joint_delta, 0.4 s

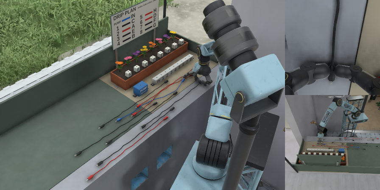R joints 82 50 23 84 -28 47 -32, 358 -743 916, -1 -11 -99, 96 -28 3, 7, tips 0 -17 157, 30 120 161, 0 13 159, -30 111 167. Torso joints 517. Camera -88 957 2276, 36 -67 -65, -88 -47 0

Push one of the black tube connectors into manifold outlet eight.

R496489497501500512501493t500515492i500493505m500477485r500492505
